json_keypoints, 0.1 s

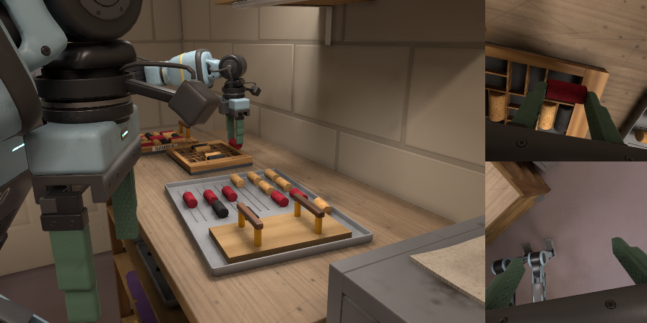R 403 -364 192, 0 0 -100, 0 -100 0, 110. L 513 511 76, 1 0 -100, 42 -91 1, 48. Base. Camera 509 -666 369, 2 95 -30, 100 -3 -2
{"right": {"points": [402.5, -363.9, 312.4, 402.6, -298.9, 192.4, 402.5, -428.9, 192.4]}, "left": {"points": [512.7, 511.3, 196.1, 527.9, 480.0, 76.3, 499.0, 541.9, 76.0]}, "base": [0.0, 0.0, 0.000]}

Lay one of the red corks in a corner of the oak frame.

{"right": {"points": [402.7, -363.7, 312.4, 402.8, -298.8, 192.4, 402.7, -428.8, 192.4]}, "left": {"points": [512.4, 513.3, 195.3, 526.7, 484.0, 75.4, 499.6, 542.2, 75.1]}, "base": [-0.1, 0.0, 0.000]}
